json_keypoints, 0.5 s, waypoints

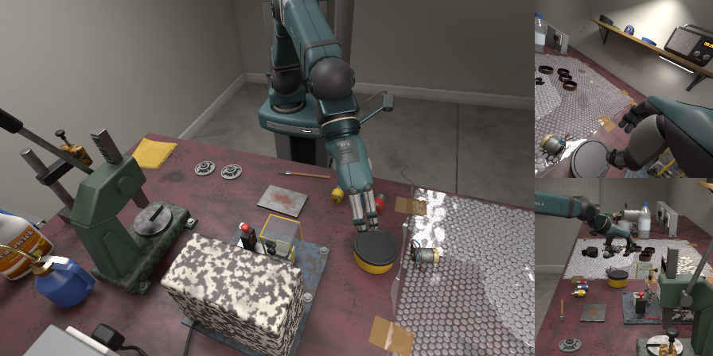R 645 390 1027, 7 31 -95, 96 23 15, 42, tips 15 18 124, 21 75 125, 4 75 125. Camera 1002 410 1452, -62 -37 -69, -40 91 -12
{"arm": {"points": [636.1, 352.5, 1140.6, 615.0, 382.7, 1022.3, 674.2, 397.1, 1031.4], "thumb": [15.2, 18.5, 124.1], "index": [21.1, 75.0, 125.4], "middle": [4.1, 75.3, 124.9]}}

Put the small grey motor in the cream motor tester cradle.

{"arm": {"points": [625.9, 446.9, 1086.1, 602.7, 487.9, 971.4, 661.7, 504.4, 982.3], "thumb": [15.1, 18.4, 124.5], "index": [21.1, 74.9, 125.4], "middle": [4.1, 75.3, 125.5]}}
